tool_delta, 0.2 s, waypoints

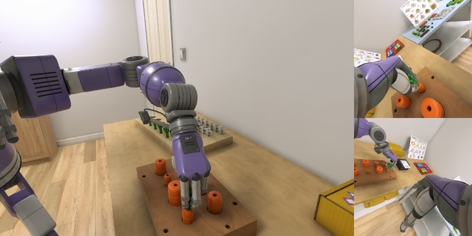R -316 108 297, 0 100 0, 84 0 -55, 96, tips 15 -12 123, 21 106 124, 4 106 125, -13 107 122. L 7 291 320, 1 100 -1, -21 1 98, 3, tips 15 -36 124, 23 -55 126, 6 -54 124, -11 -43 56. Base. Camera 391, -2 32 95, 100 5 0

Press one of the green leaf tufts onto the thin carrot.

R500501501500500500500 L500502521498501500497t502480493i498511495m500507497r500500500 B500500500
